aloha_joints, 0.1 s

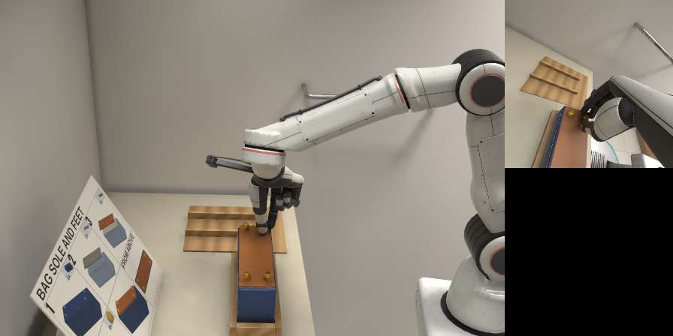R joints -5 12 106 -64 88 90, 557 -93 141, 0 0 -100, -11 -99 0, 13, tips 20 49 176, 34 84 178, 8 84 178, -14 57 85, -31 58 77. Torso joints 435. Base. Camera 431 1059 862, 12 -89 -45, -99 -16 4
[-0.084, 0.202, 1.855, -1.112, 1.540, 1.568, 0.10, 0.020, 0.049, 0.176, 0.034, 0.084, 0.178, 0.008, 0.084, 0.178, -0.014, 0.057, 0.085, -0.031, 0.058, 0.077, 0.435, 0.000, 0.000, 0.000]

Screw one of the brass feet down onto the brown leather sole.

[-0.061, 0.040, 2.051, -1.088, 1.166, 1.387, 0.09, 0.021, 0.051, 0.176, 0.033, 0.081, 0.178, 0.009, 0.082, 0.178, -0.014, 0.057, 0.091, -0.030, 0.056, 0.082, 0.435, 0.000, 0.000, 0.000]
